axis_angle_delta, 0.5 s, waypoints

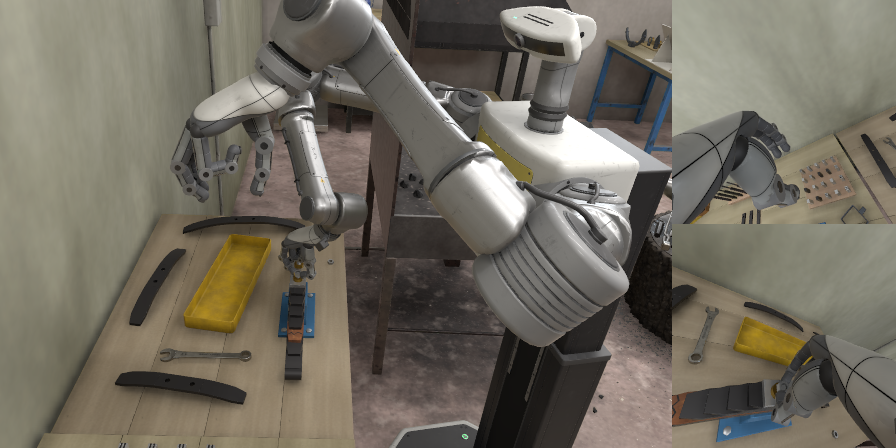R 467 -203 150, -1 0 -100, 74 -67 0, 3, tips 18 37 122, 19 65 123, 7 48 68, -11 46 60. L 620 235 623, 0 0 -100, -100 0 0, 49, tips 13 -18 134, 25 -83 135, 6 -83 135, -11 -44 71. Base. Camera 623 850 939, -19 -83 -52, -98 19 5

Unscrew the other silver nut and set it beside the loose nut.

right position: 0.2 0.0 0.0; rotation: 0.01 0.00 1.00 68.8; gripper: 0.0; thumb: 0.1 1.0 -0.4; index: 0.2 -1.0 -0.5; middle: 0.0 0.0 0.0; ring: 0.0 -0.1 0.1
left position: 0.1 -0.1 0.0; rotation: 0.92 -0.39 0.07 0.1; gripper: 4.9; thumb: 0.0 0.0 0.0; index: 0.0 0.0 0.0; middle: 0.0 0.0 0.0; ring: 0.0 0.0 0.1
base: 0.0 0.0 0.0
